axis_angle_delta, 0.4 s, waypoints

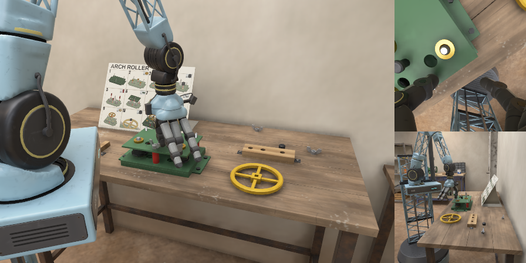R 372 260 104, 0 1 -100, 26 -97 0, 74, tips 0 -51 175, 30 125 157, 0 47 178, -30 125 157. Base. Camera 244 -537 510, 24 88 -40, 96 -27 -1

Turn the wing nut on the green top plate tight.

position: -5.0 1.1 0.0; rotation: -0.64 -0.75 -0.19 0.3; gripper: 7.1; thumb: 0.0 0.3 0.0; index: 0.0 0.0 0.0; middle: 0.0 0.0 0.0; ring: 0.0 -0.1 0.0
base: 0.0 0.0 0.0
